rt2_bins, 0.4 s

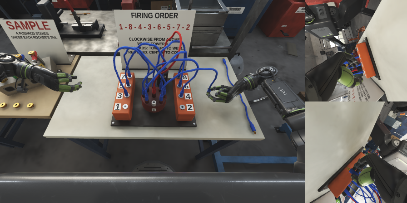R 466 -279 930, 42 86 -28, -88 31 -35, 8, tips 16 35 124, 22 59 125, 5 56 125, -10 42 57, -22 41 52. L 473 340 1001, 55 -67 -50, 77 64 0, 40, tips 15 -19 125, 24 -74 125, 6 -74 126, -10 -40 66, -22 -40 59. Base. Head 0 57. Camera 94 0 1427, 54 0 -84, 0 -100 0

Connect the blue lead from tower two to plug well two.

0 96 175 168 151 150 107 255 128 129 127 127 128 127 128 128 128 128 128 127 128 128 128 128 128 128 128 128 128 148 128 128 128 128 128 128 128 128 128 128 128 128 128 128 128 128 128 128 128 128
